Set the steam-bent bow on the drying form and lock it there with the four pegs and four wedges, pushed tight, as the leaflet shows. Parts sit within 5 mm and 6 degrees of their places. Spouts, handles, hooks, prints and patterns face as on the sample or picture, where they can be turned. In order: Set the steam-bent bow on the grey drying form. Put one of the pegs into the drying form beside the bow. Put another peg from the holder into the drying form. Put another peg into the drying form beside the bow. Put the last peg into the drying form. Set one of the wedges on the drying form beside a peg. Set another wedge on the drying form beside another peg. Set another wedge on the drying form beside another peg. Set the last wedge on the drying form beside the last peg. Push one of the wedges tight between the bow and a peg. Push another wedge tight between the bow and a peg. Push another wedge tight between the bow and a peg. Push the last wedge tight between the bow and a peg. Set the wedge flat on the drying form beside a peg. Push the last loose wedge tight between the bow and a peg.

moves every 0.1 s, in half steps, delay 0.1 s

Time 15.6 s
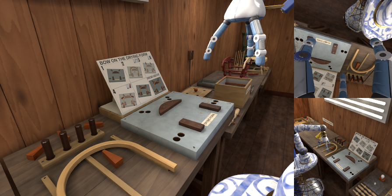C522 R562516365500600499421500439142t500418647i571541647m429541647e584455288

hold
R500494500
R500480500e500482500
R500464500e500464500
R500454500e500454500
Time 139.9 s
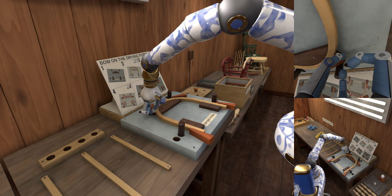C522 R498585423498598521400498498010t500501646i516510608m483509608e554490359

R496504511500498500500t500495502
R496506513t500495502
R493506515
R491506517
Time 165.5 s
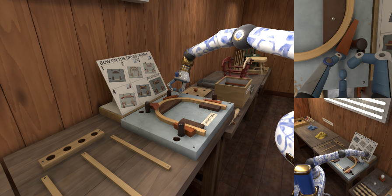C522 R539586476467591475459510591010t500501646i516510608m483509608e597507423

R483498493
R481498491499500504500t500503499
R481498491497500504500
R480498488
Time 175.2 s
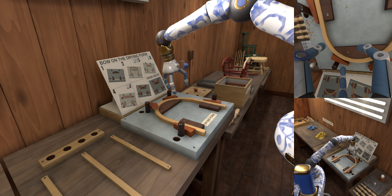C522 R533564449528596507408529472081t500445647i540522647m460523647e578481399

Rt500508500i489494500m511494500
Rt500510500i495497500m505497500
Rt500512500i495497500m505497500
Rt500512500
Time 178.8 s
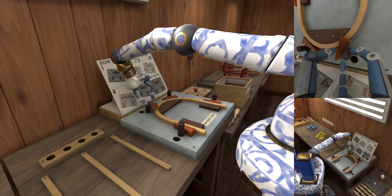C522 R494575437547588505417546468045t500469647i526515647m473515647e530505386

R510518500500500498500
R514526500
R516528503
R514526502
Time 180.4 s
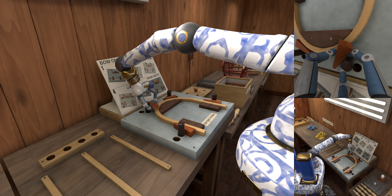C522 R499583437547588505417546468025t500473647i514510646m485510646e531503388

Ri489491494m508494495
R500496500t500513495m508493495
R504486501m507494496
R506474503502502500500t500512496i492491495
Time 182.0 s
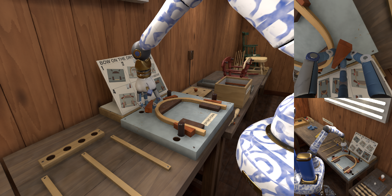C522 R495576417505598517406499533020t500473647i510508645m489507645e545464372

R500518500
hold
R500500500
hold
hold
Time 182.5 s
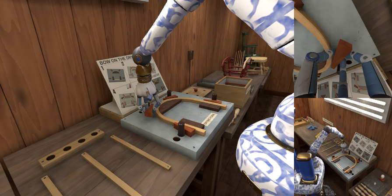C522 R495579417505598517406499533020t500472647i510508645m488507644e545466372

R500508502497496495500
R499518504496492489500
R499530504496492489500
R497534504497494493500e486528520
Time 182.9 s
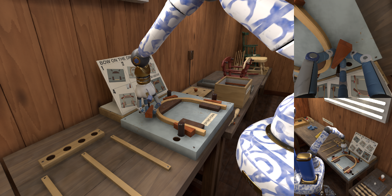C522 R495582418509598515404505529020t500472647i510508645m488507644e542469374

R500528502499496496500
R502518500
R500508498500500500500
hold
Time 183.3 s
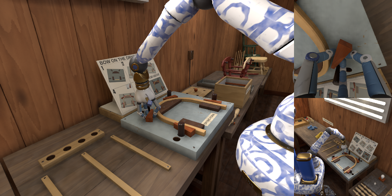C522 R495587418511598514404507527020t500472647i510508645m488507644e541472376

hold
R500498500t500512496i500492498m500496499
R500496500t500504499i500497500m500498500
Rt500499500i501500500m499500500
Rt500499500i501501500m498500500
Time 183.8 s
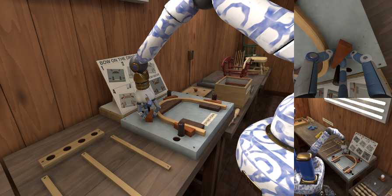C522 R495586418511598514404507527021t500472647i510508645m488507644e541472376

Rt500499500i502501500m498501500
Rt500498500i503501500m497501500
Rt500496499i504502500m496502500
Rt500497499i503501500
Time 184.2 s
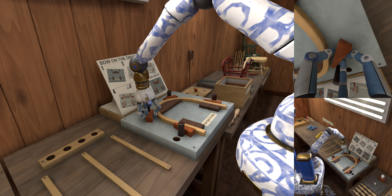C522 R495586418511598514404507527026t500469647i512509645m486509644e541472376

Rt500500499i508503501m493504501
R500498500t500503500i509504501m493504502
R498486498t500504500i508503501
R497470493t500504500m496502501
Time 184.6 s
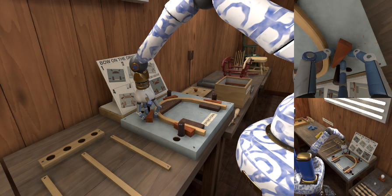C522 R495586418511598514404507527037t500469646i521513646m479513646e541472376

R495456479505498495500
R494450461512496488500
R492462438520492477500i501500500
R496478426525490470500
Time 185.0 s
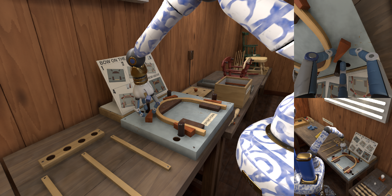C522 R494577413516597520404511526039t500472646i523514646m476514646e539467367

R498490437523492473500
R499496459517494483500
R499500480
R499500494503500496500
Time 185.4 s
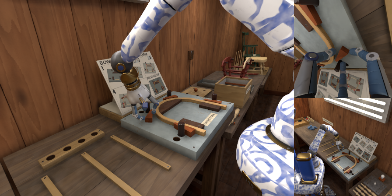C522 R494575402529589535405522523040t500472646i524514646m476514646e534467356

hold
hold
hold
Rt500509502i498500502m502499502
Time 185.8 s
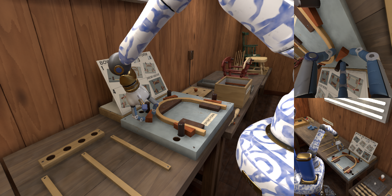C522 R494574401530589535405523523040t500472646i524514646m476514646e534468356

Rt500526501i496500506m503498506
Rt500545493i491499508m507495508
Rt500548484i493500507m504497507
Ri492498502m506496502
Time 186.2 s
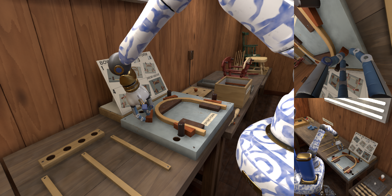C522 R494574401530589535405523523027t500515642i519515655m479512655e534468356

Ri495498500m504497500
Rt500504497i496498500m504498500
Rt500499501i496497497m504498497
Rt500490507i494495486m506497486
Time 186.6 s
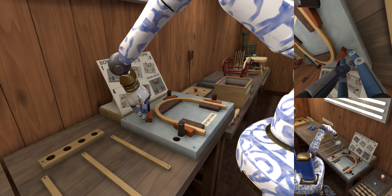C522 R494574401530589535405523523028t500530633i513512655m484509655e534468356

Rt500477512i496494467m504498467
Rt500475511i506499459m496503460
Ri509504469m492505469
hold
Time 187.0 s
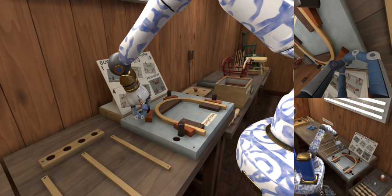C522 R494574401530589535405523523010t500508644i514507615m486507615e534468356

Rt500492503i503503497m497503497
Ri502501498m499501498
R500502500
R502514502
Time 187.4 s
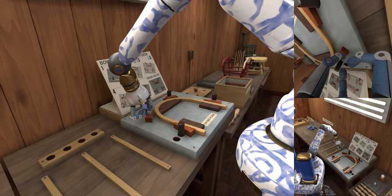C522 R494575401530589535405523523009t500500647i516509609m484509609e534468356

R501526506i500500499
R500540512
R500548514
R501540518
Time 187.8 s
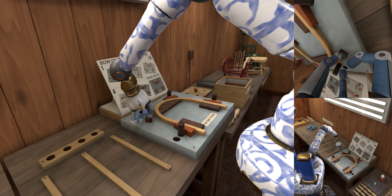C522 R494582404531589535406523523009t500500647i517509608m484509608e530472358

R501526520502500500500
R502514527
R501504531
R505500533
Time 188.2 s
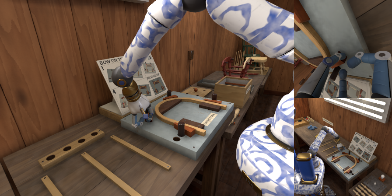C522 R494586409531588536406523523009t500500647i517509608m484509608e529476361

R505498531
R503498529
R502500527
R502500527
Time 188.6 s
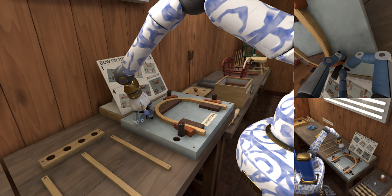C522 R495586415531588535406523524009t500500647i517509608m484509608e529477364

R500500522
R501500518
R501500516
R502498514
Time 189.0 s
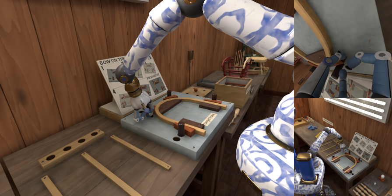C522 R495586419531588535406523523009t500500647i517509608m484509608e529478366

R502498514
R502500512
R502500512
hold
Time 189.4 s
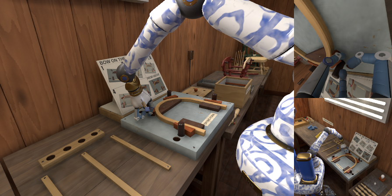C522 R495586421531589535406523523010t500499647i517509608m484509608e530479367

R501500508t500501500
hold
hold
R500500512
R497500516
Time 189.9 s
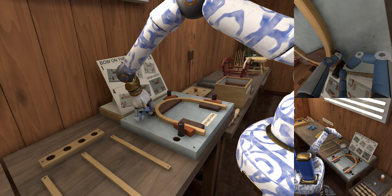C522 R495586421531589535406523523010t500500647i517509608m484509608e530479367

R497500518
R499500518
R499502516
R499502518
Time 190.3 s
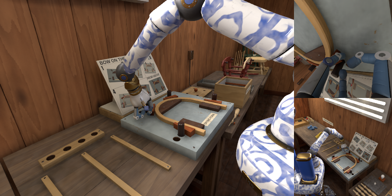C522 R495586423531589535406523523010t500499647i517509608m484509608e529480368

hold
Rt500502499
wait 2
R506500515
R511500516
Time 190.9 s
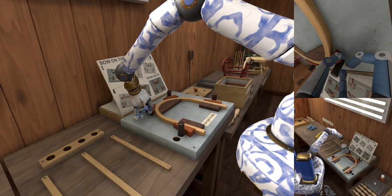C522 R494586423531589535406524523010t500499647i517509608m484509608e529480369

R515500517t500502499
R515500517e509494510
R515500517t500499501
R515498517t500497502
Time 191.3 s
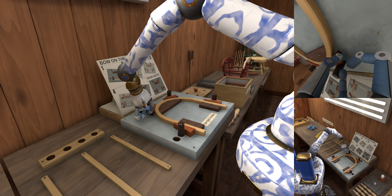C522 R496586423530589535405523523012t500504644i517509608m484509608e531479369

R513498516t500495503
Rt500493504
Rt500493504
Rt500492505
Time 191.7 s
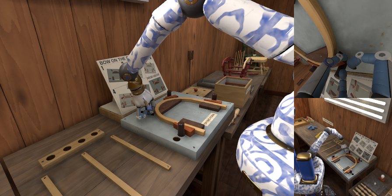C522 R497586423530589535405523523012t500505644i517509608m484509608e531478369

Rt500491505
hold
Rt500492505
Rt500491505
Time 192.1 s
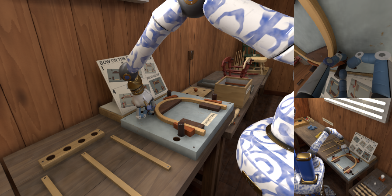C522 R497586424530589535405523523011t500503645i517509608m484509608e531478369

R505500507
R504500501t500490505
R501500492t500490505
R501498484t500490505
R498498486
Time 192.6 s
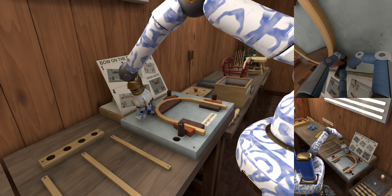C522 R498586422530588535406523524013t500494650i517509608m484509608e531477368

Rt500503499
Rt500507497
Rt500507497
Rt500504498
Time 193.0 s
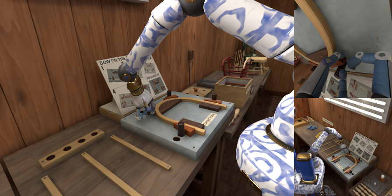C522 R497586421531588536406523523010t500498648i517509608m484509608e531477367

hold
R500492500
R500478498
R501452496500500502500
R501422492
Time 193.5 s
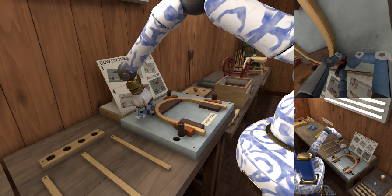C522 R497582421530588536406523523009t500500647i517509608m484509608e533474366

R514404486493496503500
R534400477487488504500
R562412468479478507500
R590428460470470509500
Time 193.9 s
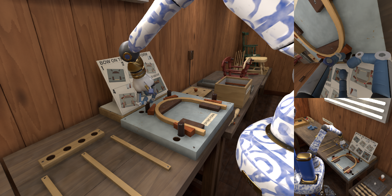C522 R502563417525591532404521516009t500500647i517509608m484509608e547458363

R605440457466464510500
R611442456465460512500
R607448457467462513500
R598452460471464513500
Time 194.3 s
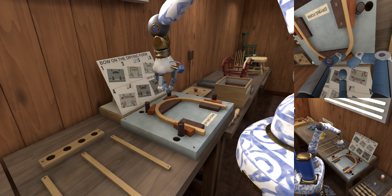C522 R523550407510598514402512485009t500500647i517509608m484509608e574443355

R576464468478472512500
R552476478484482510500
R528488491491490505500
R511496496
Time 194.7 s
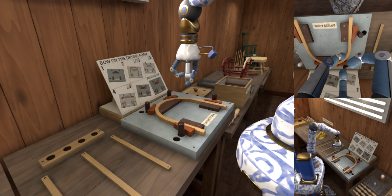C522 R537544400500600502406500467009t500500647i517509608m484509608e584440347

R502498498498498500500
hold
hold
hold
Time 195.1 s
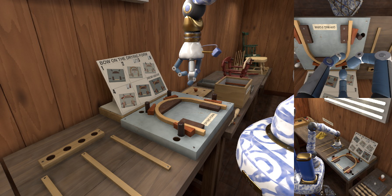C522 R538543400500600500406500466009t500500647i517509608m484509608e584440347

R500500500t500496501i501501504m499501504
Rt500477507i508505521m491505521
Rt500454508i529517537m471517537
Rt500437501i543525532m457525532
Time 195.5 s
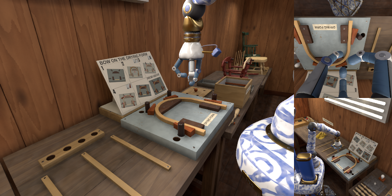C522 R538543400500600500406500466041t500476654i526515632m474515632e584440347

Rt500446494i544525515m456525515
hold
Rt500483494i513507498
Rm496503499
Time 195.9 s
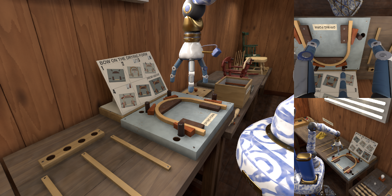C522 R538543400500600500406500466142t500422648i569540647m431540647e584440347

hold
hold
hold
hold
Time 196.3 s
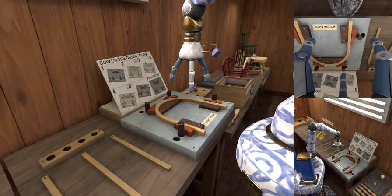C522 R538543400500600500406500466142t500418646i571541647m429541646e584440347

hold
hold
hold
hold
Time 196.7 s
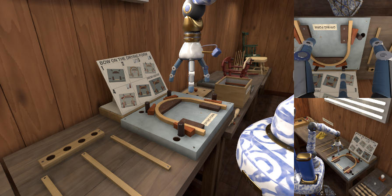C522 R538543400500600500406500466142t500418646i571541647m429541646e584440347

hold
hold
hold
hold
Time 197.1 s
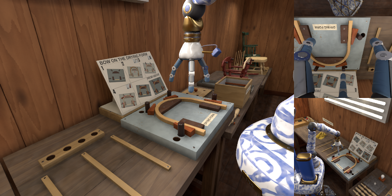C522 R538543400500600500406500466142t500418646i571541647m429541646e584440347

done
